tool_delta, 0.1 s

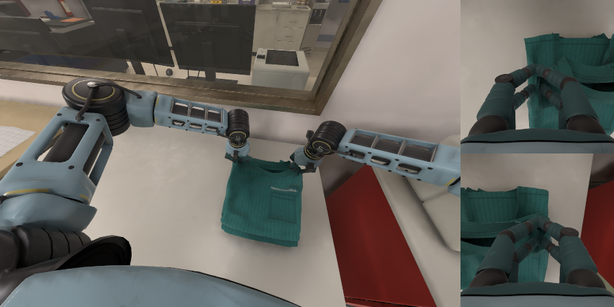R 265 493 346, 6 96 27, 98 0 -19, 0, tips 19 -2 131, 19 6 133, -19 11 130, -19 -4 131. L 32 489 391, 5 96 27, 98 0 -19, 0, tips 18 3 130, 19 -6 132, -19 -9 130, -19 9 130. Base. Head 15 50. Camera 659, 0 77 64, 100 0 0

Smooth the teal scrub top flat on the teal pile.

R487500473500499500500t500533474i500451452m500457463r500541459 L487500474501499500500t500469475i500546455m500543463r500456462 B500500500 E499500
